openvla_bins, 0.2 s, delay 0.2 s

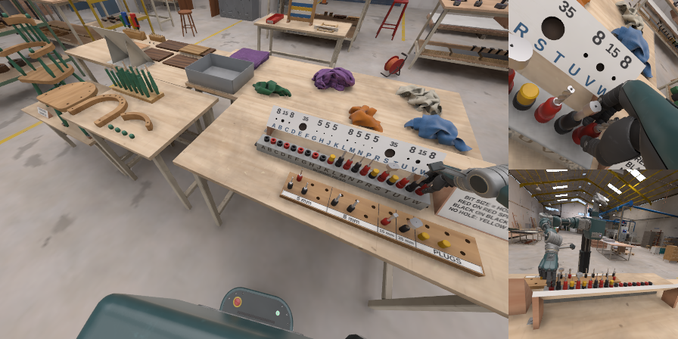R 596 63 619, 3 60 80, 46 -72 52, 10, tips 15 34 124, 23 59 125, 5 60 125, -10 43 56, -22 42 51. Base. Camera 616, 0 -61 -79

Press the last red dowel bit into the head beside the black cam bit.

128 128 128 128 128 128 0 128 128 128 128 128 128 128 128 128 128 128 128 128 128 128 128 128 128
